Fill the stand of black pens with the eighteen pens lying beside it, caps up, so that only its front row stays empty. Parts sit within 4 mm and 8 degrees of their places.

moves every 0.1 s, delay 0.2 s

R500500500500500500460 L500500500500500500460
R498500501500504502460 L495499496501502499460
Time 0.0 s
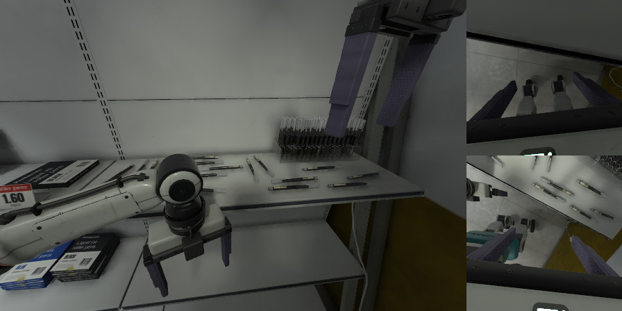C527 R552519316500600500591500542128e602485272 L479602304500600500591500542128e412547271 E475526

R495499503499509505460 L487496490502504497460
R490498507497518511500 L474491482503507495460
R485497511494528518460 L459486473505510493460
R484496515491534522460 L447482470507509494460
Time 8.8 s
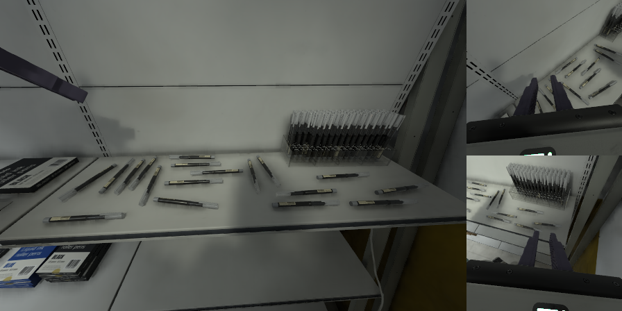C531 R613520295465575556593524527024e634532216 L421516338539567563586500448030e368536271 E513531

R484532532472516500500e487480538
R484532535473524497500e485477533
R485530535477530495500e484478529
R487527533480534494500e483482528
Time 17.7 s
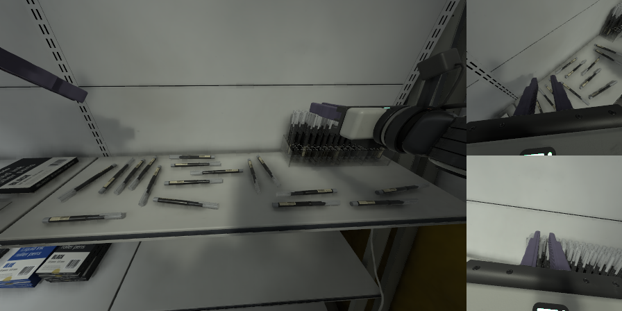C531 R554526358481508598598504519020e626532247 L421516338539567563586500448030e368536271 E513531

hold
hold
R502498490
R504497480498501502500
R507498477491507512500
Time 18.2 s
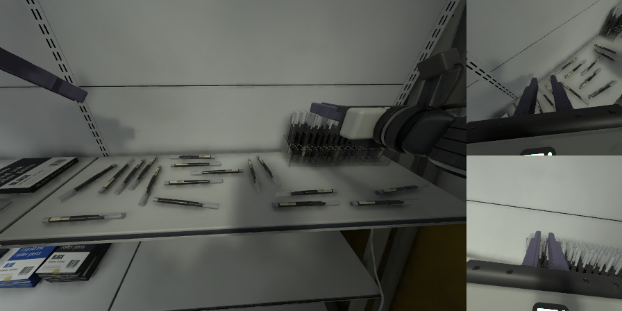C531 R554526358481508598598504519017e626532247 L421516338539567563586500448030e368536271 E513531

R507501480483514522507
R504506483478517528500e489478513
R502510485475518531500e487477515
R501512485474517533500e487482514
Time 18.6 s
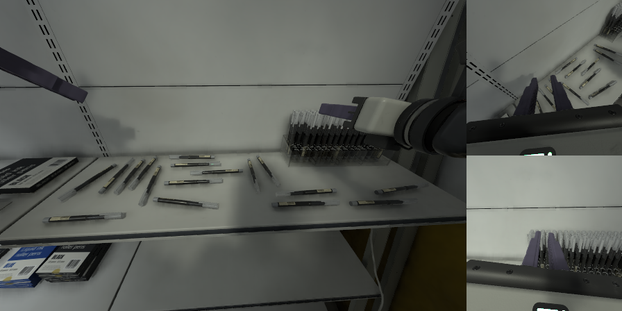C531 R557526349489518598597523507017e626529244 L421516338539567563586500448030e368536271 E513531

R499513485474516533500
R497514484474514533500
R495517483473512533500
R495519482473510533500
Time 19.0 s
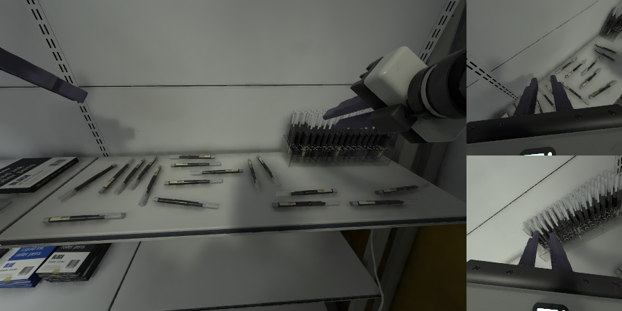C531 R557530342496551586572561467024e622521250 L421516338539567563586500448030e368536271 E513531

R495519481472509533500
R495521478471507532500e507514495
R494523474470505531500e508516493
R495526470468503528500
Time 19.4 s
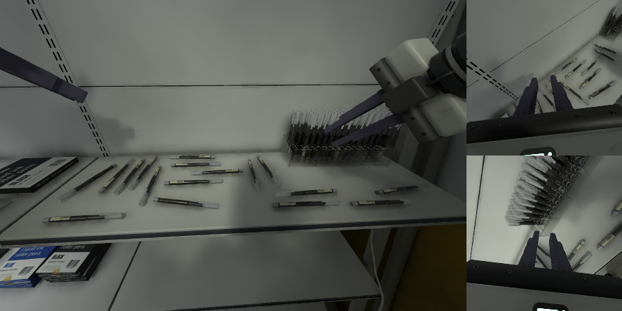C531 R555538334476575561530566431024e622524251 L421516338539567563586500448030e368536271 E513531

R497527468467500524500
R499527469469498517500
R501525472472497511500
R501518481479497505500
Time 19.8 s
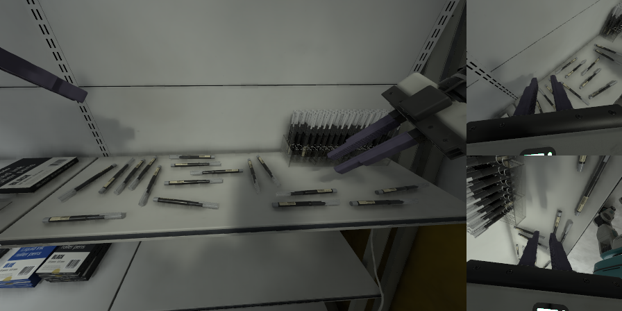C531 R553549322444579525504532405024e625532249 L421516338539567563586500448030e368536271 E513531

R501511491487498501500
R500506497
hold
R500500499500500500500
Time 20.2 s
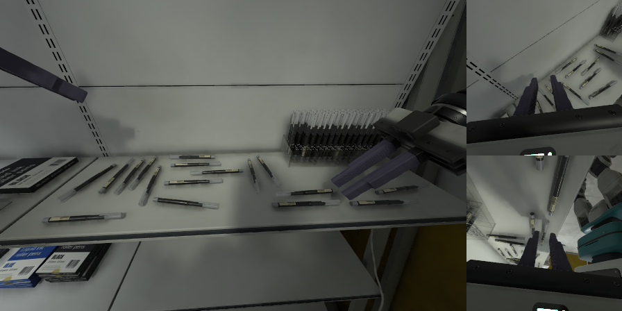C531 R554557313436576497505501400024e624536252 L421516338539567563586500448030e368536271 E513531

hold
R500501500
R501507500500501500500
R501513500500502500500
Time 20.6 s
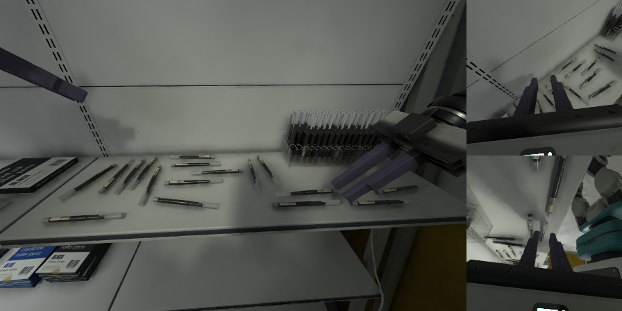C531 R553558313436576496505500400024e624537252 L421516338539567563586500448030e368536271 E513531

R501515500
R501515500
R500511500
R500506500
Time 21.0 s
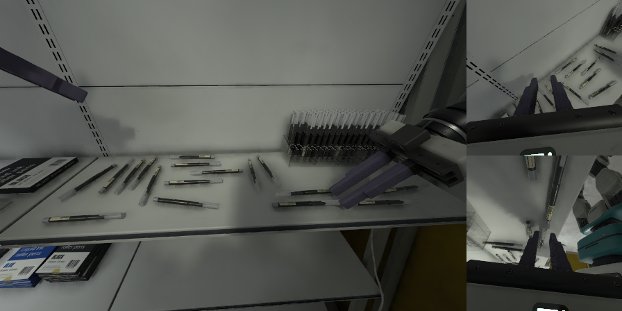C531 R554563313436576497504500400024e625539250 L421516338539567563586500448030e368536271 E513531

R500503500
hold
hold
R500501500500500500476
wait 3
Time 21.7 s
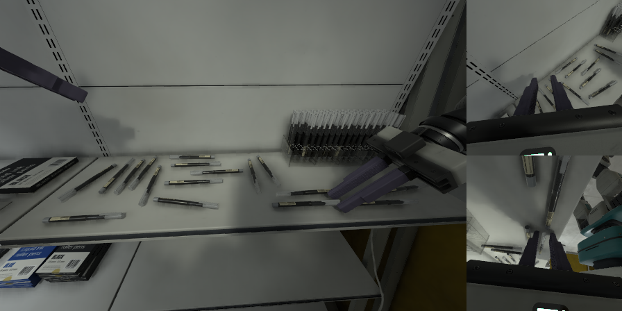C531 R554565313435576498504500400024e625540250 L421516338539567563586500448030e368536271 E513531

hold
hold
hold
hold
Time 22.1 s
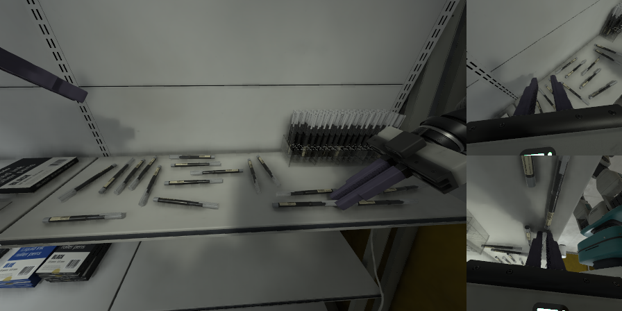C531 R554565313435576498504500400009e625540250 L421516338539567563586500448030e368536271 E513531

R500493500501499499500
R500484501505496498500
R500478503516489495500e498486502
R501476507526482491500e499484499
R501471511532480488500
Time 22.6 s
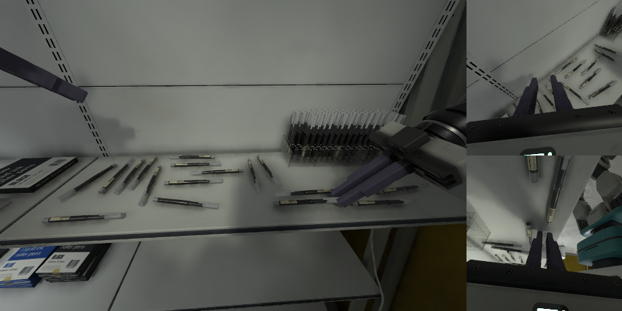C531 R554562313437577498506503400009e625539250 L421516338539567563586500448030e368536271 E513531

R499465515533481486500
R497460518533484484500
R495458521533486483500
R494457523533489481500
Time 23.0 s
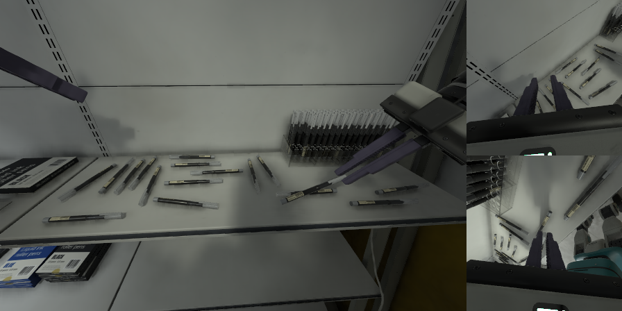C531 R554549318448584519537541417009e624531251 L421516338539567563586500448030e368536271 E513531

R493457524533492479500
R491459526531495476500e488474505
R489463527529498473500
R487469526525501469500
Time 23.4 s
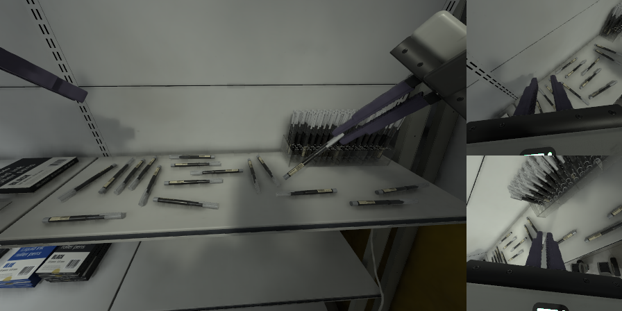C531 R552531327467579552565559452009e620523253 L421516338538567563586500448030e368536271 E513531

R486476525520503465500
R485485524514504462500
R484494522507505460500e446465522
R486503519501505463500
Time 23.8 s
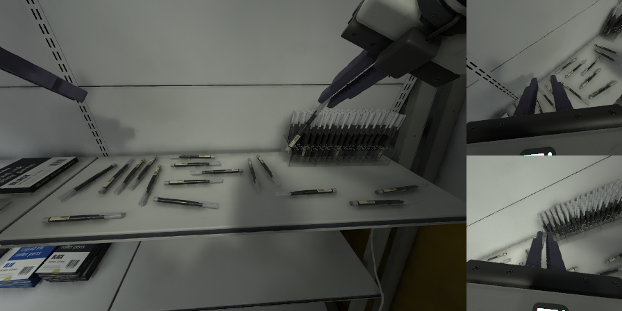C531 R546517339500562579589536472009e608508260 L421516338538567563586500448030e368536271 E513531

R488508515496504469500
R493510512495502480500
R496508509497501489500
R499505505
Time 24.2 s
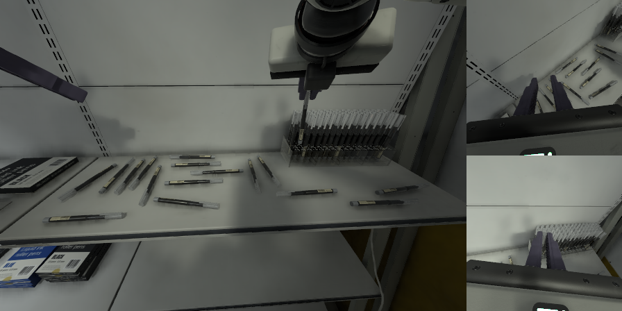C531 R540517347536549580593485467009e586497269 L421516338538567563586500448030e368536271 E513531

R500502501499500499500
hold
R500500500500500500500
R500501501
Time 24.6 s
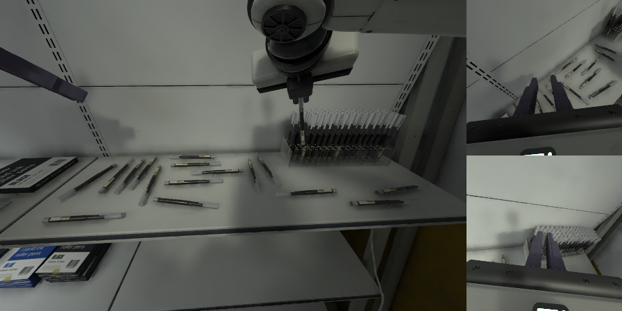C531 R539519350542547578591475467009e581497271 L421516338538567563586500448030e368536271 E513531

R501503508499500500500
R502505515498499501500
R501506512
R500506504500500500500
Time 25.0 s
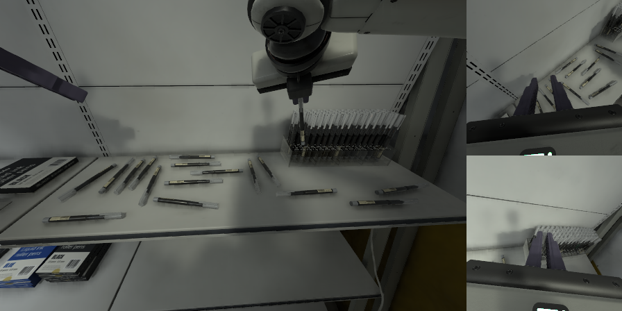C531 R539520351542548577591475467009e580497272 L421516338539567563586500448030e368536271 E513531

R498503499
R497502498
R499501500499500503500
R504500501498500506500
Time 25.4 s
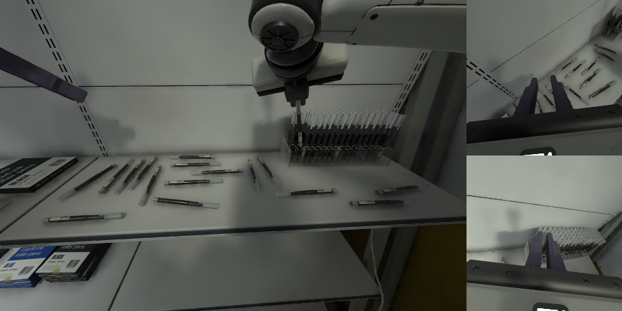C531 R539522354541549577591475467009e580499273 L421516338539567563586500448030e368536271 E513531

R512500504496500511500e516503495
R518501506495500516500
R519504505495499516500
R516509504497499514500
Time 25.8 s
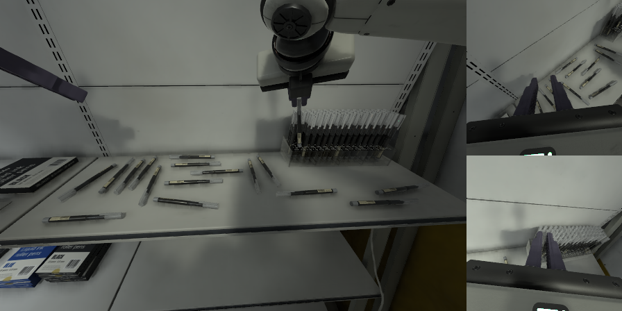C531 R541522355537555575593482468009e583500272 L421516338539567563586500448030e368536271 E513531

R509513502498500508500
R502515500
R499515499
R500513500
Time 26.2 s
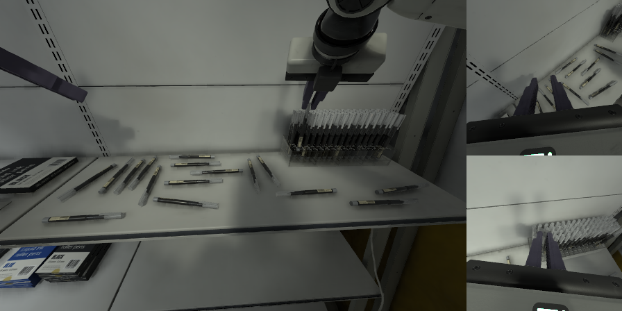C531 R548525356524565572595499469009e592505270 L421516338539567563586500448030e368536271 E513531

R500508500
hold
hold
hold
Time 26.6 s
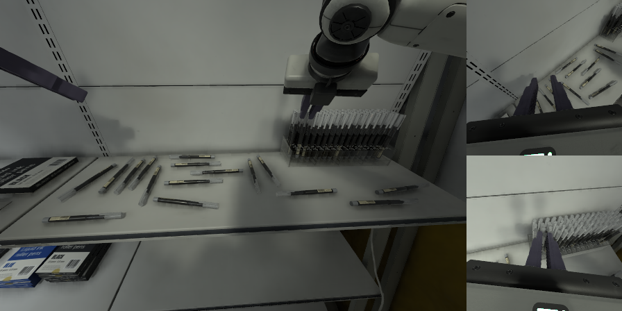C531 R547531356524565572595499469009e594507271 L421516338539567563586500448030e368536271 E513531

R500500500500500500510
R500500500500500500507
hold
hold
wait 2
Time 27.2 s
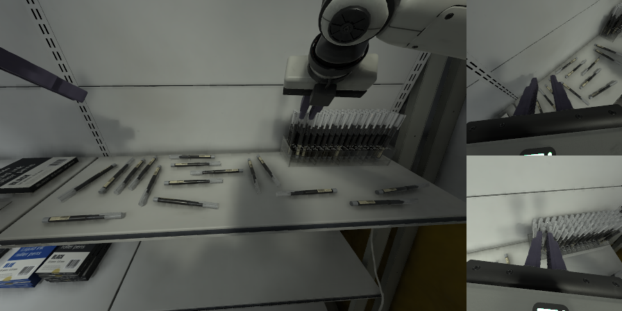C531 R548531356525565572595499469020e594507271 L421516338539567563586500448030e368536271 E513531

hold
hold
R498493493
R496488485501501502500
R499491479507504513500e519500487
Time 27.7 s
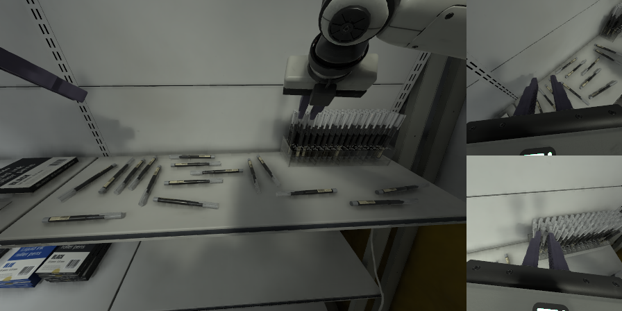C531 R547531356524565572595499469016e594507271 L421516338539567563586500448030e368536271 E513531

R506500476511508525508e537512480
R519511474508508532500e550527473
R528521473502506535500e555538464
R534525473494505534500e552541457
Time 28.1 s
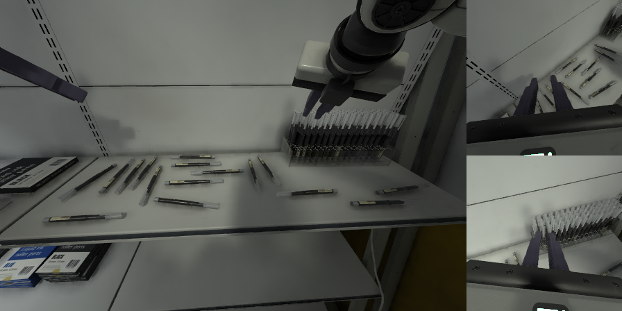C531 R548528348517562577591520464016e602508266 L421516338539567563586499448030e368536271 E513531

R538526473488504532500e543538453
R540526473483504530500e532532456
R540526474479504528500e522525462
R540524476475504525500e513516473
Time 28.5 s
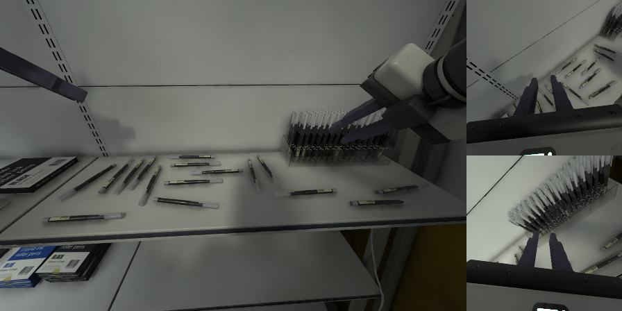C531 R562538336491568573567558454024e624524248 L421516338539567563586500448030e368536271 E513531

R540522476473505523500
R537520477471507522500
R535519478469508521500
R531517481466509519500
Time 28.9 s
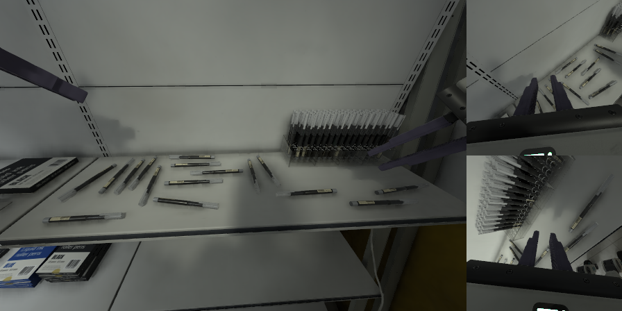C531 R580548325465581547539559429024e631533235 L421516338539567563586500448030e368536271 E513531

R526515484466511517500
R517512488470510513500
R509509492477508509500
R503505496485506505500
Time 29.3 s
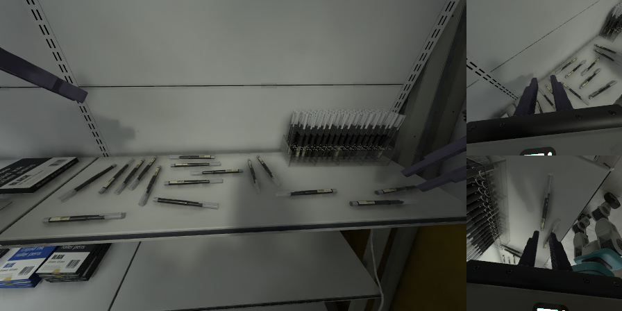C531 R594555316444581514513525404024e629535240 L421516338539567563586500448030e368536270 E513531

R501503498492504503500
R500501499496501501500
hold
R499500501500500499500
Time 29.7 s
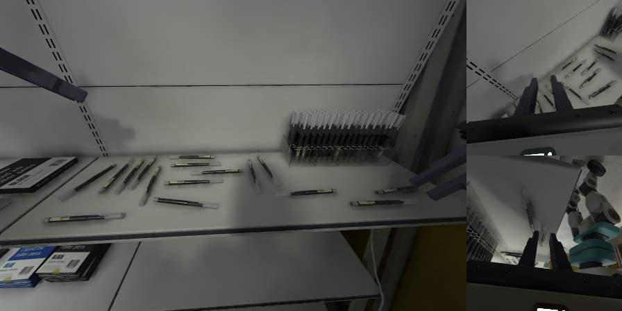C531 R596558314435576499502501400024e627535246 L421516338539567563586500448030e368536271 E513531

hold
R500501500
R501508500500499500500
R501514501500498500500
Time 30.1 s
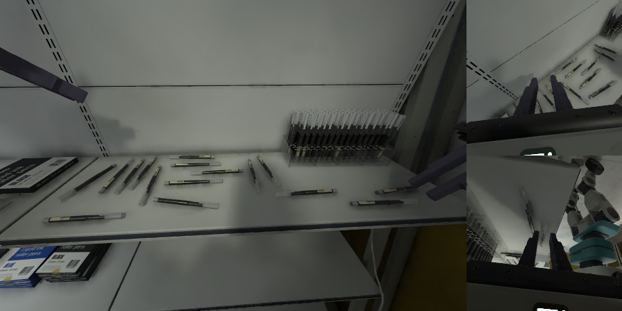C531 R596558314436577498502500400024e626535247 L421516338539567563586500448030e368536271 E513531

R501516501500498500500
R500514500
R500510500
R501506500
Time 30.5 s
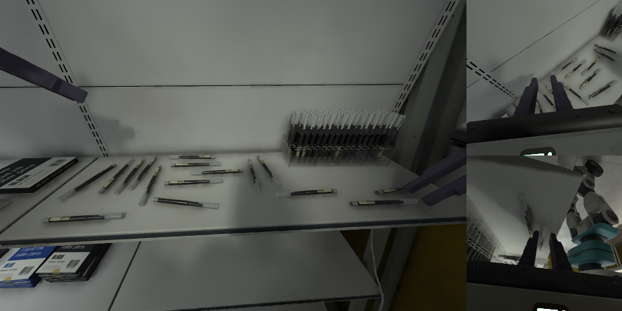C531 R596563314436577497505500400024e626537247 L421516338539567563586500448030e368536271 E513531

hold
hold
R500501500500500500476
hold
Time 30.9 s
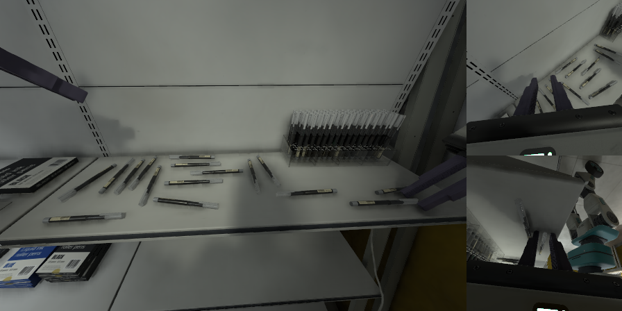C531 R596566314436577497505500400024e627538246 L421516338539567563586500448030e368536271 E513531

hold
hold
hold
hold
hold
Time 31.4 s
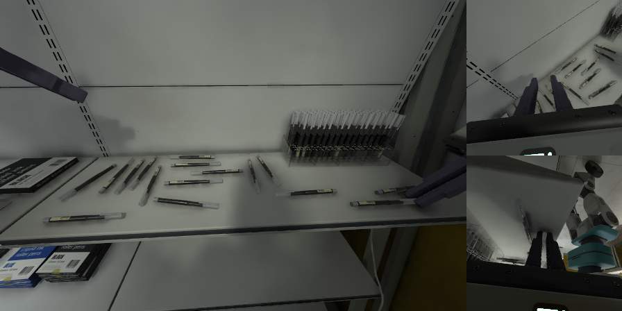C531 R596566314436576497505500400009e627538246 L421516338539567563586500448030e368536271 E513531

hold
R500494501501500500500e500494498
R500487501505499499500
R500484503518495498500
R500486506531492496500
R501481509537493493500
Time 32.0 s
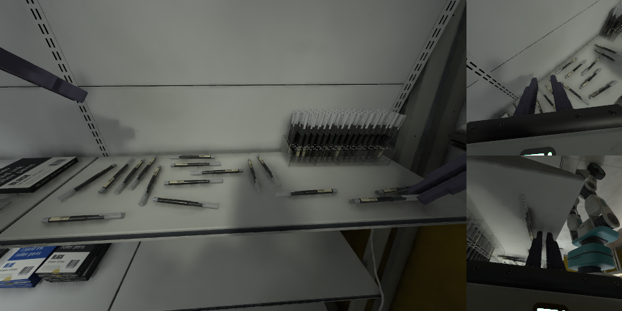C531 R596562315437577501507507400009e627536245 L421516338539567563586500448030e368536271 E513531

R500473512539494490500
R496464514537497486500
R493457515533500484500
R488453516529502481500
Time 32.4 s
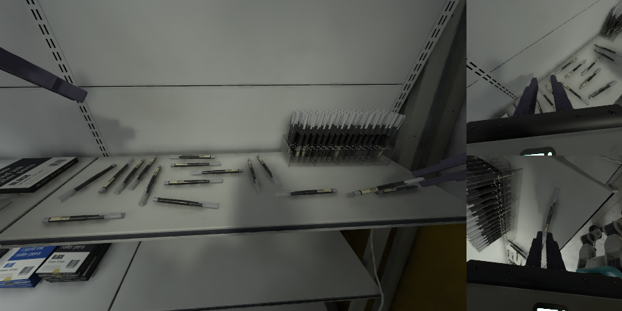C531 R596552319445575538521556420009e632538230 L421516338539567563586500448030e368536271 E513531

R482453517525503479500e499488500
R475456519521504477500e496482514
R469460519517504475500
R463466518514504472500
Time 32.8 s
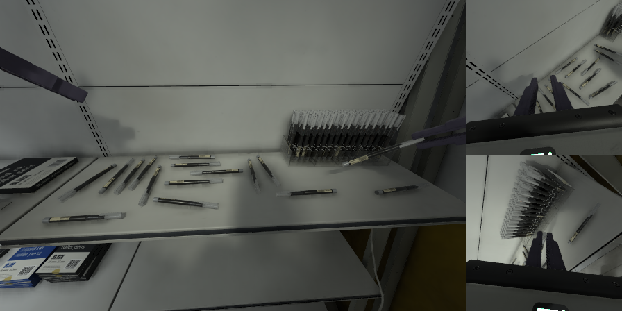C531 R590532326469565569540575447009e633536224 L421516338538567563586500448030e368536271 E513531

R460472518510504471500
R457478517507504470500
R454484516504503469500e458456548
R453491516500500468500e450457543
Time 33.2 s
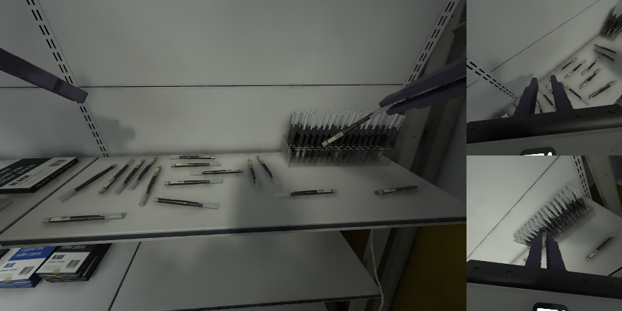C531 R573518334500558582567560457009e627523241 L421516338538567563586500448030e368536271 E513531

R453496516497498468500e444462539
R453501516495497468500e441469534
R454505515494495469500e441475528
R459508514493494472500
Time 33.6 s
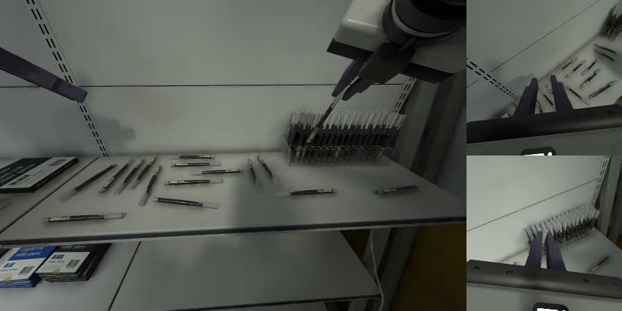C531 R553515341527552581588521457009e605505260 L421516338538567563586500448030e368536271 E513531

R466509514493494477500
R478509512494495484500
R489507509496496491500
R497504505
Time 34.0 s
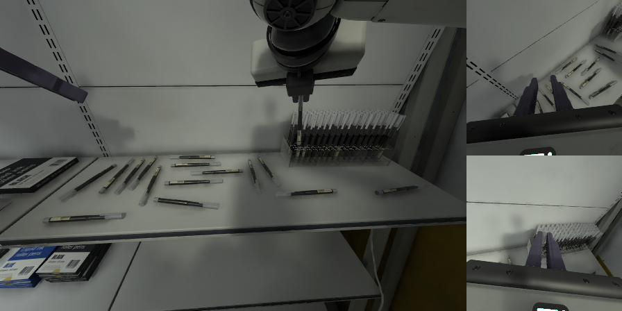C531 R536518348541547578591481464009e581497271 L421516338538567563586500448030e368536271 E513531

R499501501
hold
hold
hold
hold
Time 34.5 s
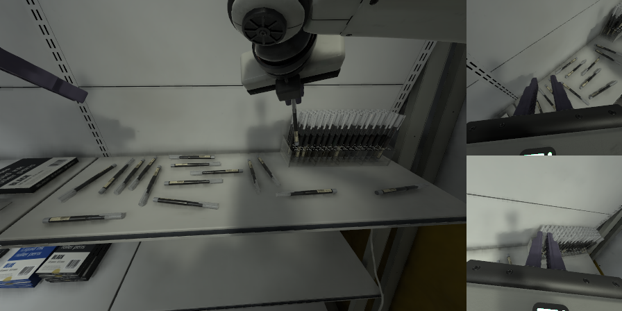C531 R534520349541547578591475467009e577497272 L421516338539567563586500448030e368536271 E513531

R501502510498500500500
R501505518497501500500
R500506513
R499505504500500500500
R498503499
